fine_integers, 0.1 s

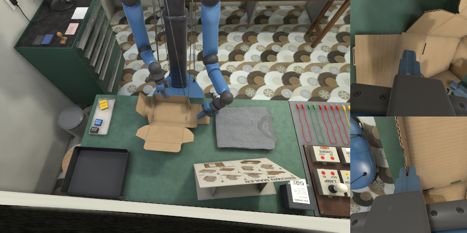R 419 -34 63, 22 20 -95, 98 -2 22, 3. L 552 194 39, 17 -63 -76, -1 -77 64, 0. Base. Camera 1070 141 1088, -44 -9 -90, -8 100 -6
41885,-3358,6347,21859,21884,4726,268,55154,19372,3905,24402,684,2110,0,0,0,0

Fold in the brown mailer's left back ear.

41923,-3391,5639,21927,22003,4609,0,59620,21407,3383,24653,432,1439,0,-11,4,1
